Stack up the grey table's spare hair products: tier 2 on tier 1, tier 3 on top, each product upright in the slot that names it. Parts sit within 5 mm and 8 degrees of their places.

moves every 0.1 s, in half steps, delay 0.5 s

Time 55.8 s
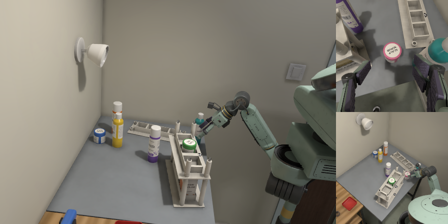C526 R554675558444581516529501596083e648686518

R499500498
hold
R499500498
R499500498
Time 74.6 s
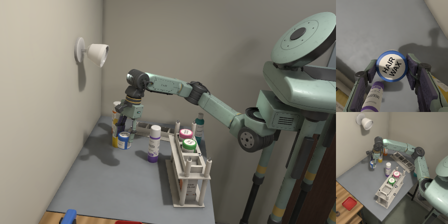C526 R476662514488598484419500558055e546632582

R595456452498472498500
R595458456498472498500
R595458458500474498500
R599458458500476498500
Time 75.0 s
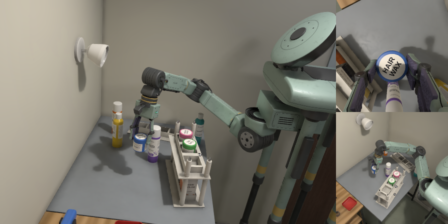C526 R494654501491598482409499541055e547626582

R601462458500482498500
R596468464498490498500
R584484469
R564504476
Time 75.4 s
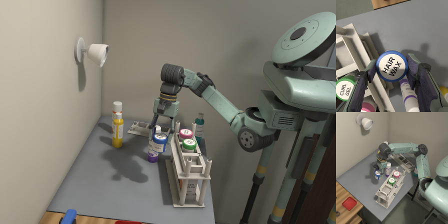C526 R513645492495598480403500523055e549619581

R537526484
R517536491
R504528496
hold
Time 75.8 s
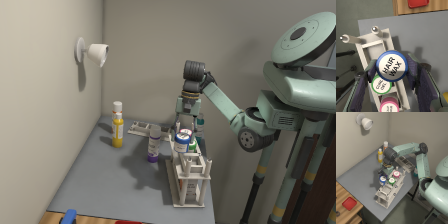C526 R533639484497598480401500513055e550613579

hold
hold
hold
R500506504
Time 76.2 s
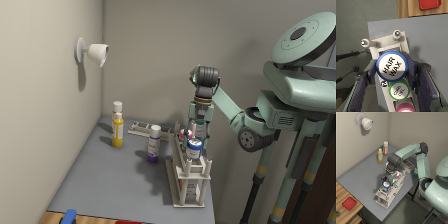C526 R540643482497598480401500513055e550614579

R502516506500500502500
R500522506
R500526502
R500532500
R500536500
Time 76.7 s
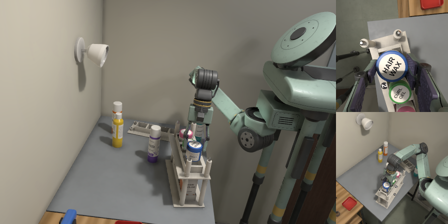C526 R540645482498598480401500513055e549615579

R500530502
R500518502
hold
hold
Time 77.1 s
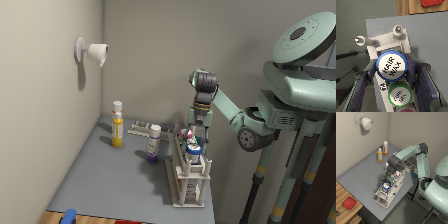C526 R540650482497598480401500513055e550618581

hold
R500502498500500500512
hold
hold
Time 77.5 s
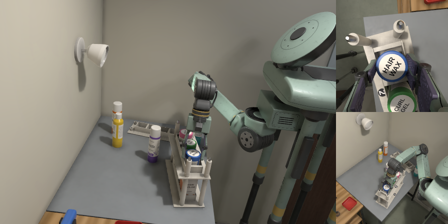C526 R540655483497598480401500513055e550620582

hold
hold
hold
R502484506500498500500
R503458516
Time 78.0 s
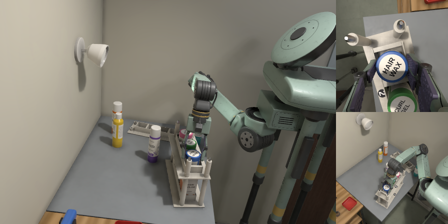C526 R540655483497598480401500513060e550620582

R500430532498490500516
R497414548498478500500
R488418567498470500500e527506524
R479434585498464500500e554496537
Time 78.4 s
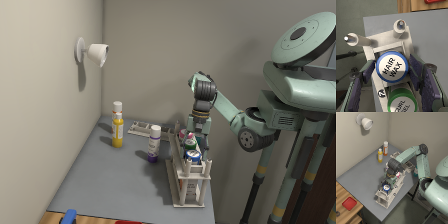C526 R540655483497598480401500512068e550620582

R468456600498462500500e577488547
R461474608498462498500e583490547
R459494610498464498500e578494539
R457508612498464500500e572494531
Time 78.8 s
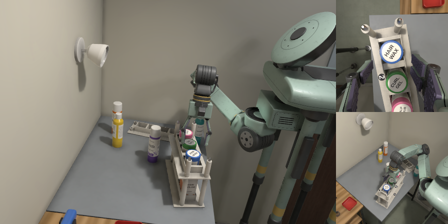C526 R540641490499598478400499503078e552620584

R457522610498464500500e567492524
R457534608498464500500e557490518
R457546604500462500500e547488511
R460556600500462500500e532496508
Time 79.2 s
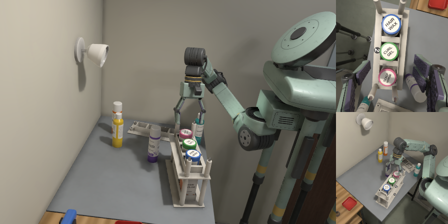C526 R533632510506597476403500477084e566619592

R462564596500462498500e520504507
R464570590500464498500e510504505
R464576590500464500500e504508504
R467576586500464500500e500506502
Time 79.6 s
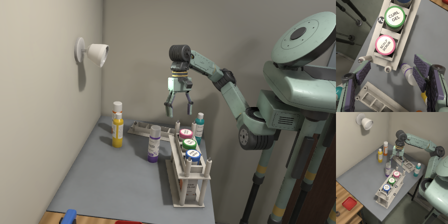C526 R523639535514596476414500449084e581617598

R466580588500462498500e488512501
R467580586500462498500e482506497
R467578586500462498500e478512497
R468576590500462498500e474504492
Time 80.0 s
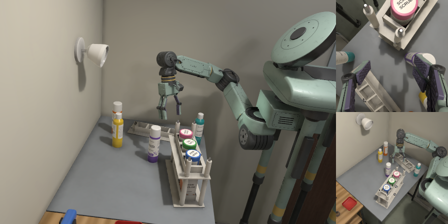C526 R516652554521595479430500429084e584619600

R468570592500462498500e468514494
R468562598502462500500
R470552592502468500500
R477542577502474498500
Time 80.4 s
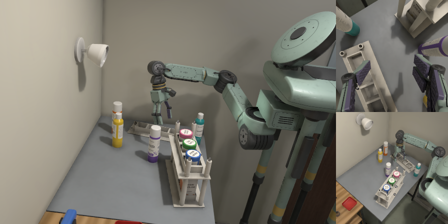C526 R509668572528595484451499413084e580621599

R487528551502484500500
R492514524
hold
hold
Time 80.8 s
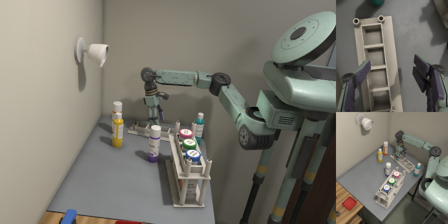C526 R503681591533594490474499403084e574626598

hold
hold
R506520500
R510540501502500498500
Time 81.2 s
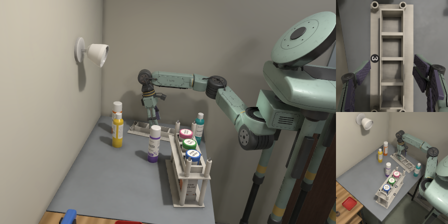C526 R502684598533594492481499402084e572628598

R514550501
R510542499500500500465
R508528499
R506518498
